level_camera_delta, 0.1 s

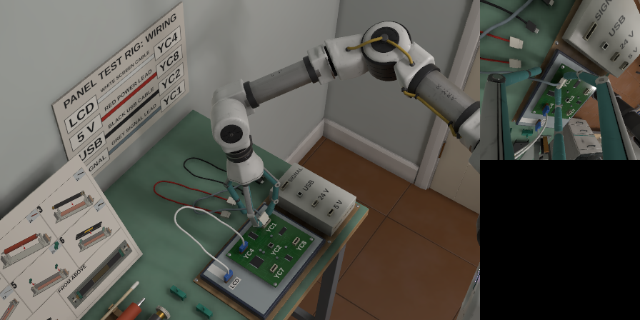R 55 1383 952, 25 96 -15, 78 -29 -55, 46, tips 0 -51 199, 18 5 199, -18 5 199. Base. Camera 1437, 0 78 63, 100 0 0

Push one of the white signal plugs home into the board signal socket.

R500501500500500500484t500500500i491488495m508492497
